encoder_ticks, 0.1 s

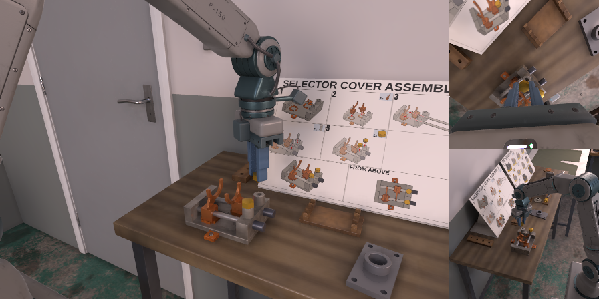R joints 42 22 18 103 -8 56 -162, 490 -227 115, 1 0 -100, -63 -78 0, 21. Torso joints 472. Base. Camera -18 -437 373, 82 46 -35, 47 -88 -5
2527,2299,2251,3218,1958,2683,200,21,472,0,0,2048

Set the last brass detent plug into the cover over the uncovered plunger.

2544,2307,2262,3237,1949,2658,131,0,472,0,0,2048
